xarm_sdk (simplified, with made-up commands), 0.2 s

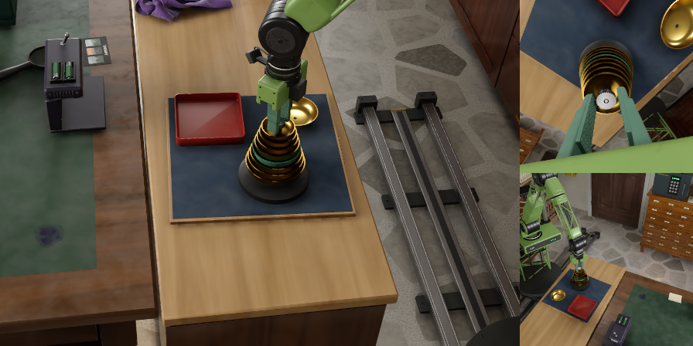R 738 57 167, 0 0 -100, -21 -98 0, 32. Camera 399 1276 1332, 20 -67 -72, -94 -34 5
arm.set_servo_cartesian([738.5, 57.2, 166.7, 179.9, 0.2, -12.0])
arm.set_gripper_position(259)

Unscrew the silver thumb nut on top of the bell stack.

arm.set_servo_cartesian([738.4, 58.2, 167.2, 179.9, 0.2, -19.4])
